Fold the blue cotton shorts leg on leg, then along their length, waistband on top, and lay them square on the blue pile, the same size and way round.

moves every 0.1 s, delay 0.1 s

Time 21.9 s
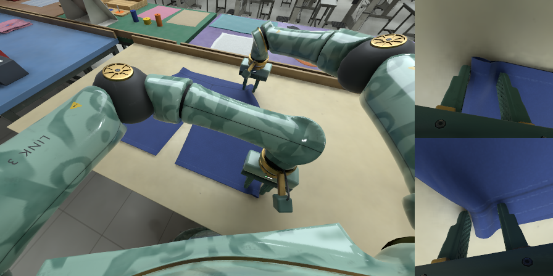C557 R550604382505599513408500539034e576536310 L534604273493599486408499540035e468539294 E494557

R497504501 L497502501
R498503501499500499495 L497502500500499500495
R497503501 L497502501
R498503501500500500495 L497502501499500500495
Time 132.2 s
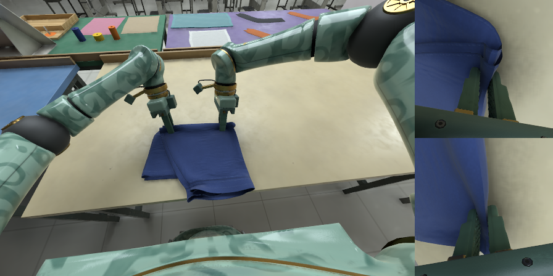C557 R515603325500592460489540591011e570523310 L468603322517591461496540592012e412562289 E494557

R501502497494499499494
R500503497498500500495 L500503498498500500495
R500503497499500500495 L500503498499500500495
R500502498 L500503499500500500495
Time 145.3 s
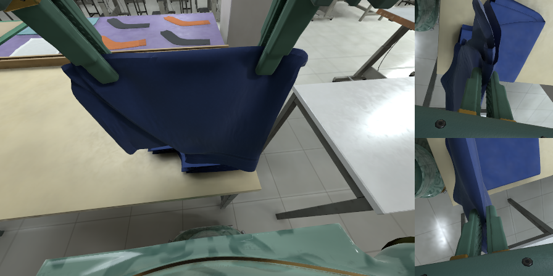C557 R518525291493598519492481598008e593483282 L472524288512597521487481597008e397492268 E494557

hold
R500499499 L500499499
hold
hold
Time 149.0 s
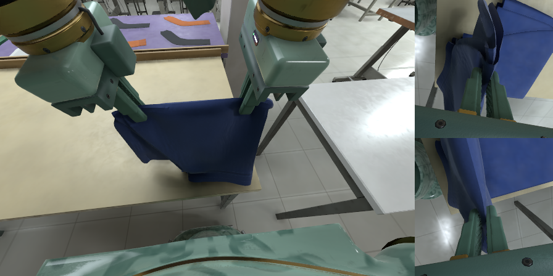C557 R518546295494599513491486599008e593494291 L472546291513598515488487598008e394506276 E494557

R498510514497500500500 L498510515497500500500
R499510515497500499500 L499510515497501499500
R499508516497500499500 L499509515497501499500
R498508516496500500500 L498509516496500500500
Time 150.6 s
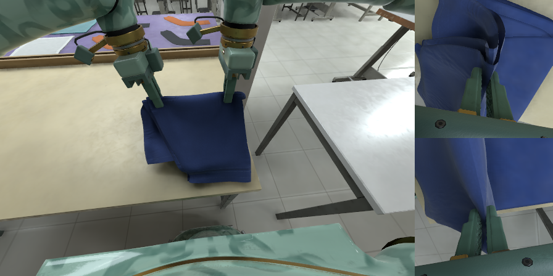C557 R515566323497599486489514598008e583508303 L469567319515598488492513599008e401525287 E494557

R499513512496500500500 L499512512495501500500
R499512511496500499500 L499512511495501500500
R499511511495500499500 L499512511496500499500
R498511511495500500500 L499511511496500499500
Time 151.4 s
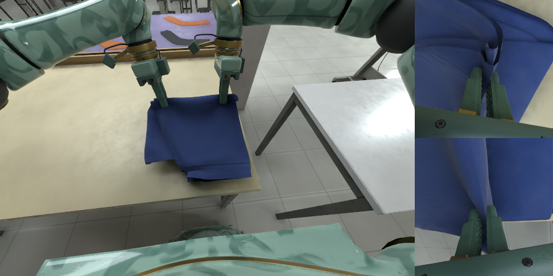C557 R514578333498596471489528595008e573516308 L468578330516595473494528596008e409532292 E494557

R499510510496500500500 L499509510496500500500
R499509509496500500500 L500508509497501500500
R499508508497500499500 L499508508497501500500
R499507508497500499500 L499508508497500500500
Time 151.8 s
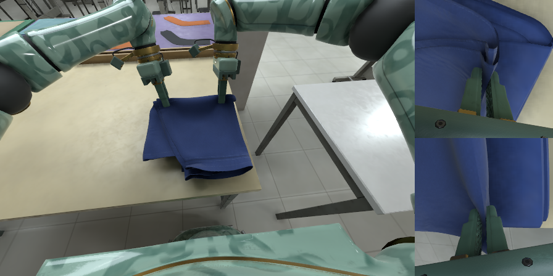C557 R513582338499594465489535593008e567520309 L467582334517593467495534594008e415535294 E494557

R499507508497499500500 L499507508497500500500
R499507507497500500500 L500506508497501500500
R499506507497500499500 L500506507497501500500
R499506506497500499500 L499506506498500500500
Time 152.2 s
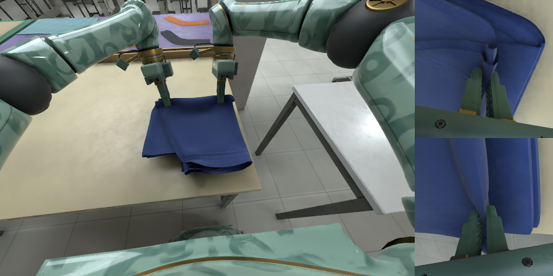C557 R513585342499592461489539591008e561523310 L467586338517591462496539592008e421537296 E494557

R499506506497500500500 L499505506498500499500
R500505505498500500500 L499505505498501499500
R500503503 L500503503
L500500501500500501500
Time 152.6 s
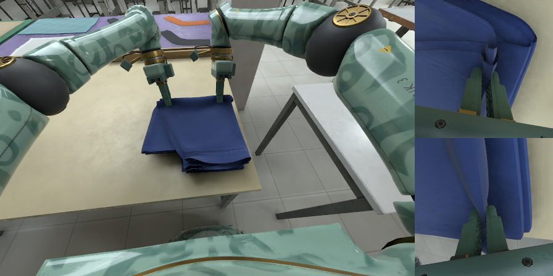C557 R513588345500590457489543590008e554527310 L467588341518589458497543590008e427538298 E494557

hold
L500499499500500500500
hold
R500500501 L500501501
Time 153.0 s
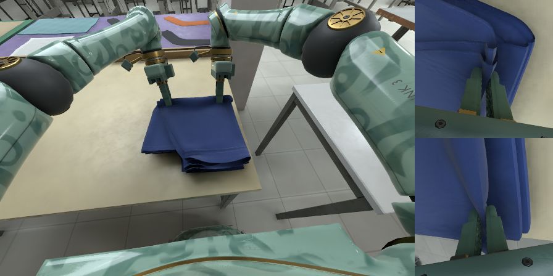C557 R513588345500590457489543590008e553527310 L467588341517589458497543590008e428538298 E494557

R500501502499499500500 L500502502499500500500
R500503502 L500503503
R500504503499500500500 L499504503499500500500
R500504503499500500500 L499504503
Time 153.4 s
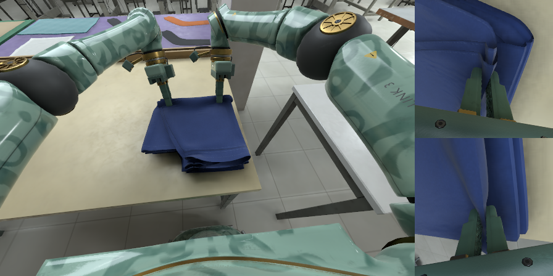C557 R513589346500590456488544589008e551529310 L467589342517589457497544590008e430539298 E494557

R500498499500500500500 L500498499
hold
hold
hold
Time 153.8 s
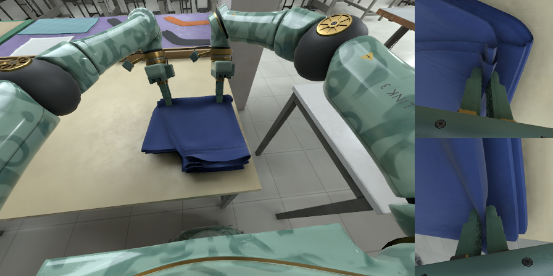C557 R513589346500590455488544589008e551529310 L467589342518588457497545589008e431539298 E494557

L500500500
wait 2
R500498501499500500500 L500499501500501500500
R500498502 L500498502
R500499502 L499498503
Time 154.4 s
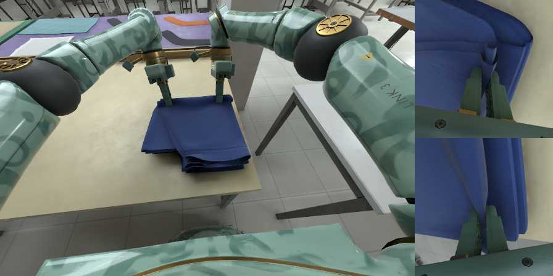C557 R513589346500589455489545589008e550529310 L467589342517588456497545589008e432539298 E494557

R500499502 L499499503
R500500503 L500500503
R500501502
L500500501
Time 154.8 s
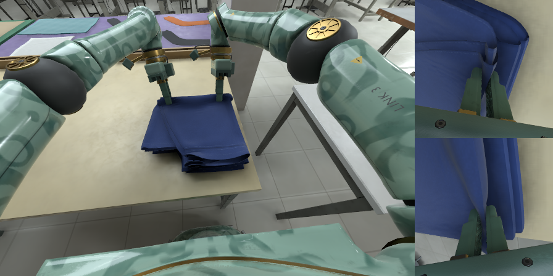C557 R513589347500589455488545589008e547530310 L466589343517588456498545589008e434539299 E494557

hold
hold
R500500501505500500510 L500500501506499500510
R500499502510501501511 L500500502511498501511
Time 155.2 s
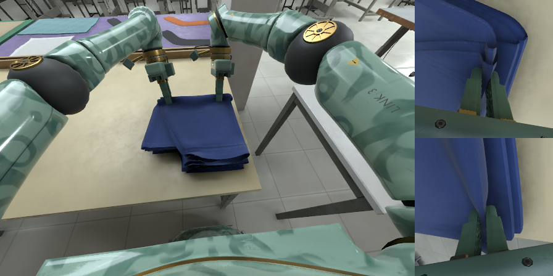C557 R513589348500589455488545589008e547531310 L466589344517588456498545589008e435539299 E494557

R500498502513501501500 L499499501513498501500
R500498503513501501505 L500499502513499501516
R499499503511501502500 L499499503511499501500
R499499502508500502506 L500499503508498500506
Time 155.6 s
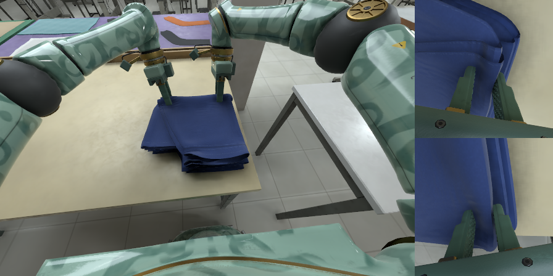C557 R513589349499596471489529595024e559525310 L466589345516595473495528596024e422538296 E494557

R500499502506500501500 L500499502506499500500
R500499503505500501507 L500500502505500501507
R499499503504500501500 L500500503504499501500
R499500503504501500508 L499499503504499500508
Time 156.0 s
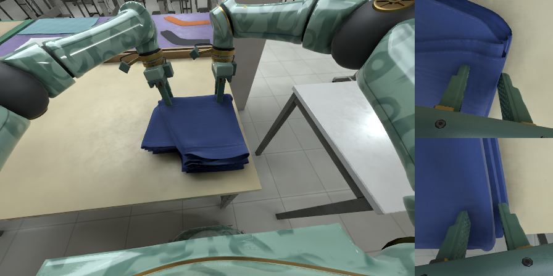C557 R512589350497598481489519598037e564523310 L466589346516597483493518598037e417539295 E494557

R500500504504501500500 L499499504503500500500
R500499504503500500507 L499499504503500500507
R500499504502500500500 L501499503503499500500
R500499503502500500500 L500500503
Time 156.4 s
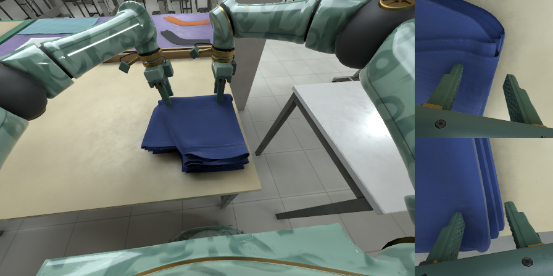C557 R512589352497599486489513599052e565523310 L466589348516598489492513599052e416539295 E494557

L500500502501500500500
hold
L500499499
hold
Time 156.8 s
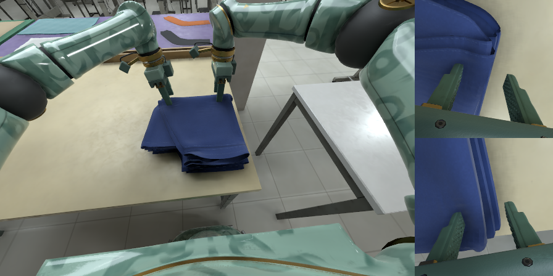C557 R512589353497599488489512599052e565523310 L466589349516598491492511599052e416539295 E494557

hold
hold
R500491500 L500491500
R500482500501500500505 L499481500501500500505
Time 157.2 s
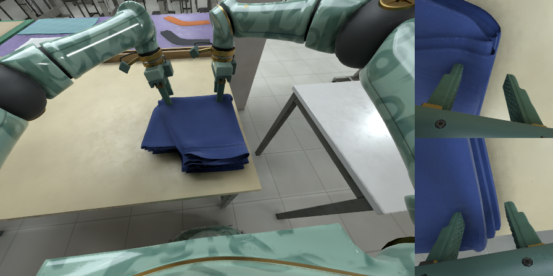C557 R512588353497599488489512599052e565523310 L466589349516598490492511599052e416539295 E494557

R501477500502500501500 L499476499
R502475499502500501511 L498475498501500500507
R505474498502500500500 L496474497501499501500
R508474495503500500510 L492474494502499501511
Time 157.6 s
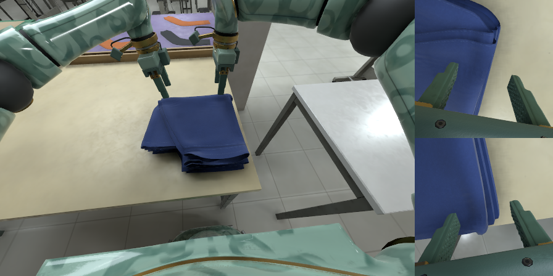C557 R513578353496599490489509599064e567518309 L465578349516598492492509599064e415534294 E494557

R514474491504500500500 L487474488503500501500
R520474488504500500513 L484474484503500501513
R525476485504500501500 L481476480504499501500
R528479483504500501513 L479480477504499501513
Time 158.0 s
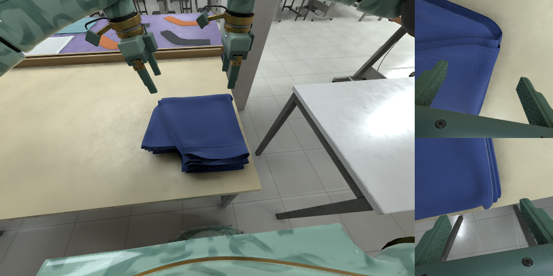C557 R520567349495600497489503599087e576510305 L459567344514599497490504599088e408527291 E494557

R529482482504500500500 L477483475504500501500
R529486482503500500510 L477486475504500502509
R528490483503501500500 L478490477503499502500
R524493486503501500500 L482493481502500501500
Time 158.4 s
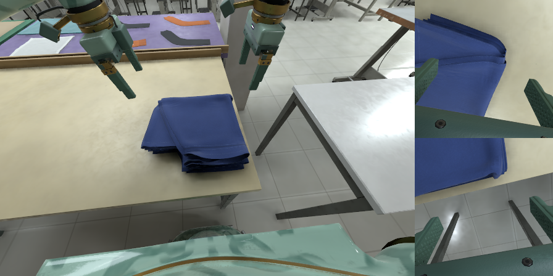C557 R532560341494600503490497599110e592505298 L449560333512599505489497599110e394523282 E494557

R514496492 L490496488501500501500
hold
hold
L500500500
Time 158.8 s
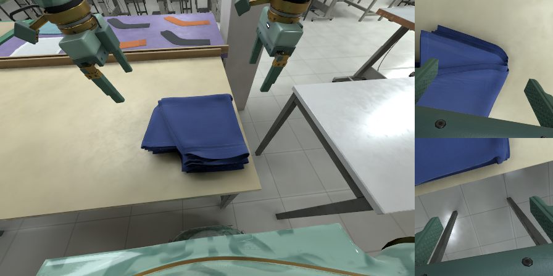C557 R537559338494600505490494599110e599505294 L446559329511599506489495599110e389522277 E494557

L502499498500500500480
L511500492
L522503486499501500468
L530505480498501501500
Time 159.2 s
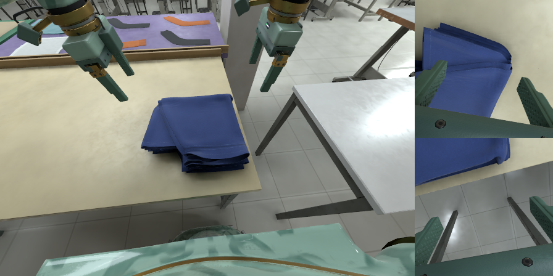C557 R537559339494600505490495599110e599505294 L449559327511599506489495599075e389522277 E494557

L533508476498500501473
L536512474498500501500
L537515473498500501480
L536519473498500501500
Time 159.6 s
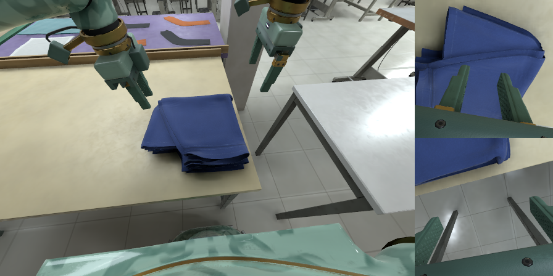C557 R537559339494600505490495599110e599505294 L464564317509600503490498599022e395520282 E494557

L534522473498501501492
L532523474498501501500
L528524475499500501493
L524527478
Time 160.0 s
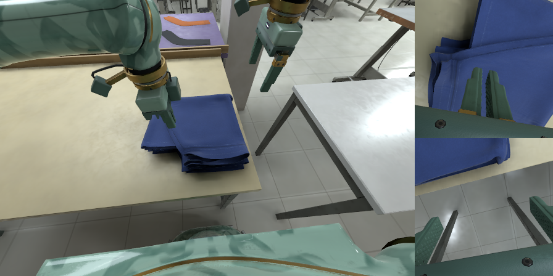C557 R537559339494600505490495599110e599505294 L479574305507600501490500600000e404522288 E494557

L519527481500500501500
L515526484
L511522488
L506513493
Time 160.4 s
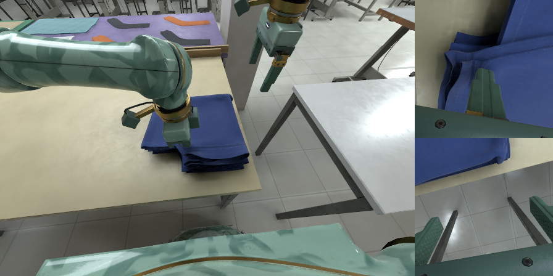C557 R537559339494600505490495599110e599505294 L487586297505600501490500600000e411527292 E494557

hold
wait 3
L500500499
L500501499
hold
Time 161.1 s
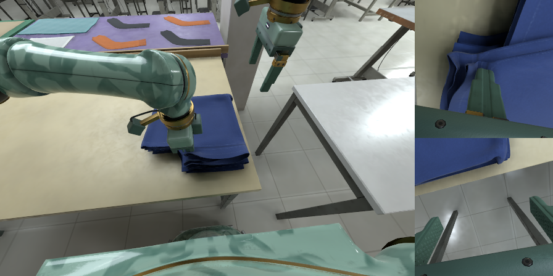C557 R537559339494600505490495599110e599505294 L488588296506600501490500600000e413529293 E494557

L500501500
L500501500
L500501499
L500501499
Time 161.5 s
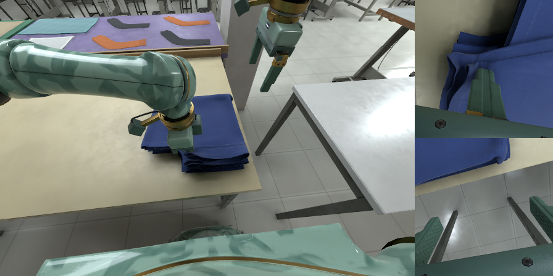C557 R537559339494600505490495599110e599505294 L488589296506600500490500600000e413529293 E494557

hold
L500501500
hold
L500501499
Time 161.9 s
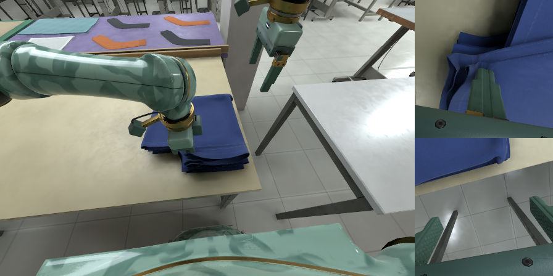C557 R537559339494600505490495599110e599505294 L488589296506600500490500600000e413530293 E494557

hold
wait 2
L500500500
L500501500
L500502499
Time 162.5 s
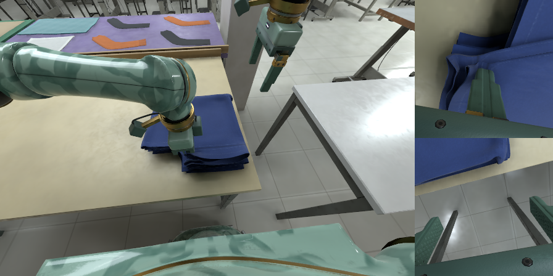C557 R537559339494600505490495599110e599505294 L488590296506600501490500600000e413530293 E494557

L500503499
L500503499500500501500
L500503499
L500504500
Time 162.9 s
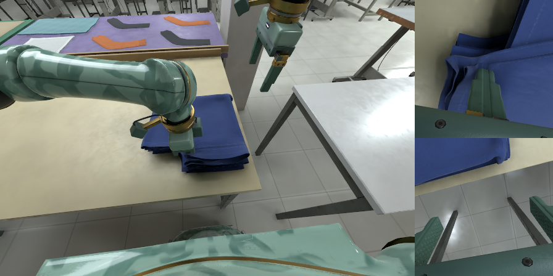C557 R537559339494600505490495599110e599505294 L488591296505600501490500600000e413531294 E494557

L500499499
hold
hold
hold
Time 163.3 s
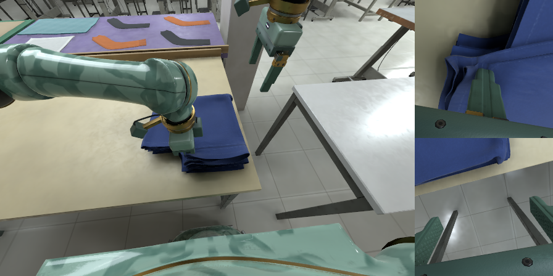C557 R537559339494600505490495599110e599505294 L488591296505600501490500600000e413530294 E494557

hold
hold
hold
hold
L500501500
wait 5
L500500499499500500510
L500500498498500500507
L500500497497500499500
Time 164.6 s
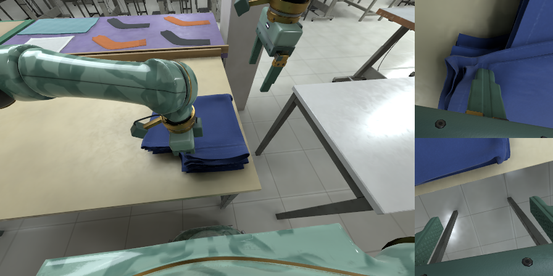C557 R537559339494600505490495599110e599505294 L488591296505600500490501600008e413531294 E494557

L501501497498500499506
L501501497499500500511
L500500496
L500500496499500500505
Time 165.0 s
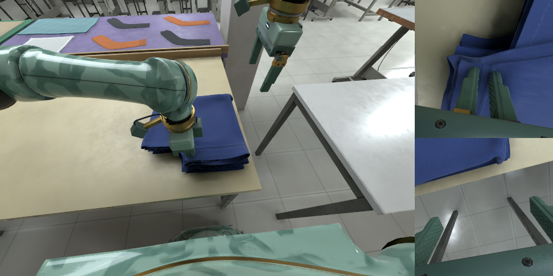C557 R537559339494600505490495599110e599505294 L488591295505600497490503599015e413531294 E494557

L500501496500500500500
L500501497501500500506
L501501496502500500500
L500502496504499501504
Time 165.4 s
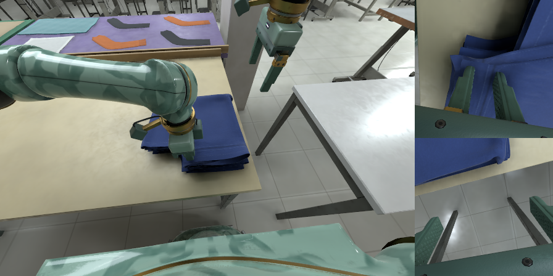C557 R537559339494600505490495599110e599505294 L488591294505600497490503599025e413531294 E494557

L500502497505499501500
L500501497505500500500
L500502497505500500500
L500502498505500501500
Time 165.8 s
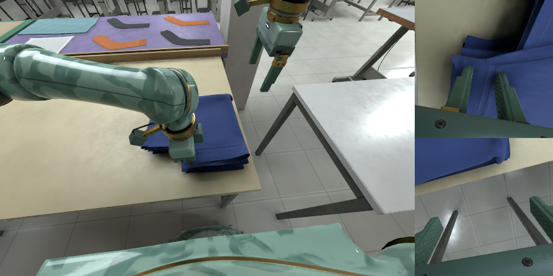C557 R537559339494600505490495599110e599505294 L488591293505600504490496599028e414529294 E494557

L500502498503500501500
L500502499502500500500
hold
hold
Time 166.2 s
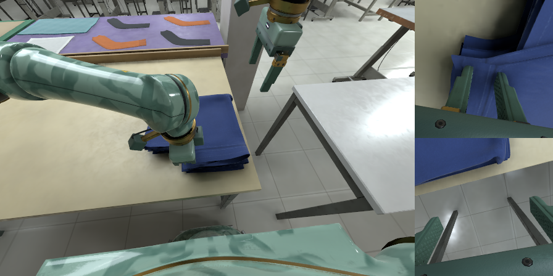C557 R537559339494600505490495599110e599505294 L488591293504599510490490599028e415528294 E494557

L500502498
L500501498
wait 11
L500500499
L500492499
L500483498
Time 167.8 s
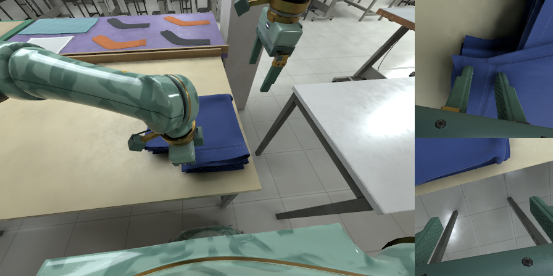C557 R537559339494600505490495599110e599505294 L488591293504599510490490599028e415528294 E494557

L499478498
L499476499500499500503
L498476500
L496477501500500500505
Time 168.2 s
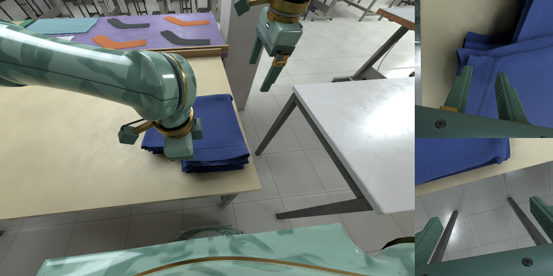C557 R537559339494600505490495599110e599505294 L488582292504599510489490599032e414521293 E494557

L491477501
L486477502500500500509
L480477503
L475478504499500500512
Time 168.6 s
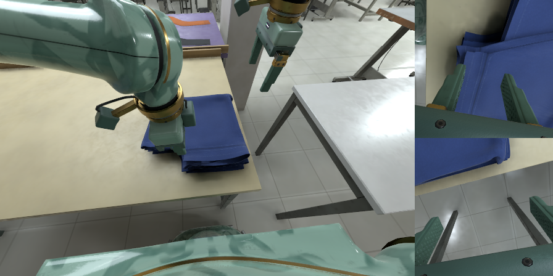C557 R537559339494600505490495599110e599505294 L484572293504599510489490599046e410514289 E494557

L470479505
L465480506499500500514
L461483507e468503477
L458486508499500501515
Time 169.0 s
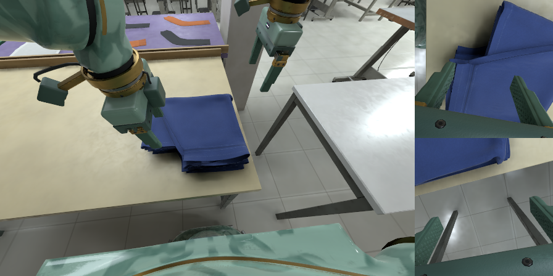C557 R537559339494600505490495599110e599505294 L471562295505599509489491599072e397511280 E494557

L457489508498500501500
L457490508499500501513
L457493508499500501500
L459496508499500500510
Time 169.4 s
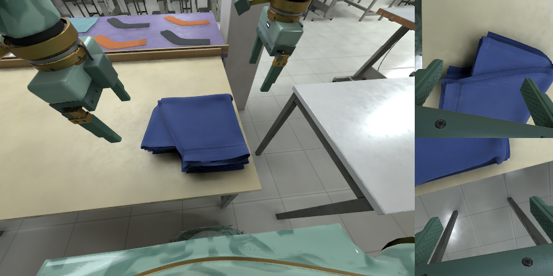C557 R537558338494600505490495599110e599504294 L452556299505600507489493599100e383513268 E494557

L463498507499500500500
L469499506499500501500
L482499503
L495500501
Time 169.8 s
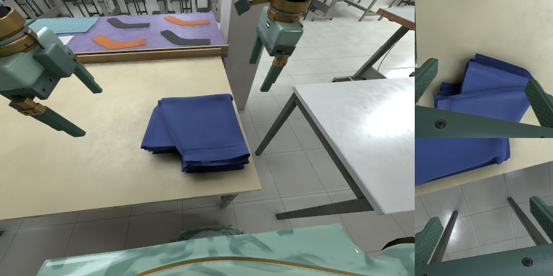C557 R537558338494600505490495599110e599504294 L436555302505600506490495599110e375517259 E494557

hold
hold
hold
L500499499
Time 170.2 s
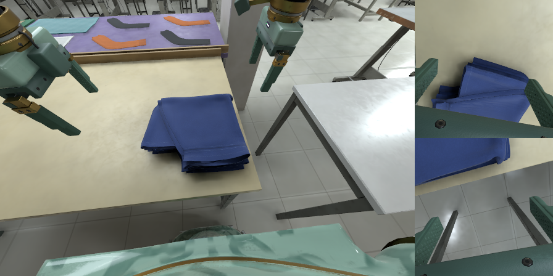C557 R537558338494600505490495599110e599504294 L434555302504600505489495599110e375517258 E494557

hold
hold
hold
hold
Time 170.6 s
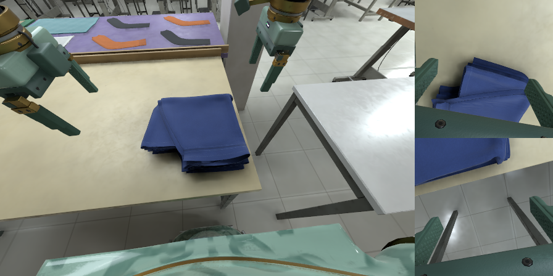C557 R537558338494600505490495599110e599504294 L434555302504600506489495599110e375517258 E494557

hold
hold
hold
hold
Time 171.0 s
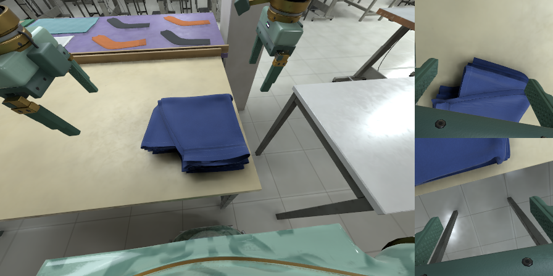C557 R537558338494600505490495599110e599504294 L434555302504600506489495599110e375517258 E494557

done
